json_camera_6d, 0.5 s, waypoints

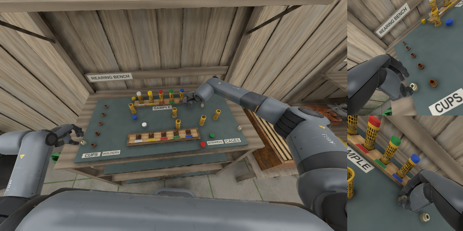R 108 -71 778, 0 60 80, -18 -79 59, 9, tips 16 33 124, 24 58 125, 6 60 125, -13 40 66. L -488 118 590, 0 60 80, 10 79 -60, 27, tips 17 -25 124, 25 -68 125, 6 -68 125, -13 -40 66. Base. Head 3 53. Camera 621, 0 -60 -80
{"right": {"position": [0.108, -0.071, 0.778], "rotation": [-0.983, 0.143, -0.111, -0.181, -0.786, 0.591], "gripper": 0.009, "thumb": [0.016, 0.033, 0.124], "index": [0.024, 0.058, 0.125], "middle": [0.006, 0.060, 0.125], "ring": [-0.013, 0.040, 0.066]}, "left": {"position": [-0.488, 0.118, 0.590], "rotation": [0.995, -0.082, 0.063, 0.103, 0.794, -0.599], "gripper": 0.027, "thumb": [0.017, -0.025, 0.124], "index": [0.025, -0.068, 0.125], "middle": [0.006, -0.068, 0.125], "ring": [-0.013, -0.040, 0.066]}, "base": [0.000, 0.000, 0.000], "head": [0.054, 0.924]}

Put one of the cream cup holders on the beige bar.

{"right": {"position": [0.104, -0.070, 0.741], "rotation": [-0.983, 0.143, -0.111, -0.181, -0.786, 0.591], "gripper": 0.000, "thumb": [0.018, 0.044, 0.121], "index": [0.025, 0.053, 0.123], "middle": [0.006, 0.056, 0.123], "ring": [-0.013, 0.040, 0.061]}, "left": {"position": [-0.488, 0.118, 0.590], "rotation": [0.995, -0.082, 0.063, 0.103, 0.794, -0.599], "gripper": 0.027, "thumb": [0.017, -0.025, 0.124], "index": [0.025, -0.068, 0.125], "middle": [0.006, -0.069, 0.125], "ring": [-0.013, -0.040, 0.067]}, "base": [0.000, 0.000, 0.000], "head": [0.057, 0.924]}
